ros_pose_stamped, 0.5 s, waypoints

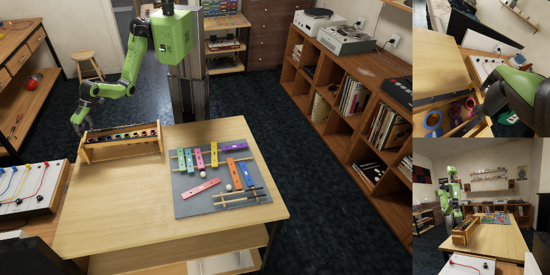R 603 -250 169, 0 0 -100, 95 -30 0, 25, tips 15 19 125, 15 75 126, 7 43 74, -10 40 66. Base. Camera 1278 668 981, -68 -27 -68, -34 94 -3
pose: {position: {x: 0.6033, y: -0.2502, z: 0.1693}, orientation: {x: 0.807, y: 0.590, z: 0.000, w: 0.003}}
gripper: {position: 0.0249}
thumb: {thumb_x: 0.0148, thumb_y: 0.0194, thumb_z: 0.1248}
index: {index_x: 0.0148, index_y: 0.0752, index_z: 0.1258}
middle: {middle_x: 0.0066, middle_y: 0.0433, middle_z: 0.0741}
ring: {ring_x: -0.0097, ring_y: 0.0399, ring_z: 0.0657}
base: {forward: 0.0000, left: 0.0000, turn_left: 0.000}

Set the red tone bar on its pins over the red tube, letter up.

pose: {position: {x: 0.6033, y: -0.2502, z: 0.1690}, orientation: {x: 0.807, y: 0.590, z: 0.000, w: 0.002}}
gripper: {position: 0.0701}
thumb: {thumb_x: 0.0148, thumb_y: -0.0115, thumb_z: 0.1229}
index: {index_x: 0.0148, index_y: 0.1053, index_z: 0.1239}
middle: {middle_x: 0.0066, middle_y: 0.0434, middle_z: 0.0742}
ring: {ring_x: -0.0097, ring_y: 0.0400, ring_z: 0.0653}
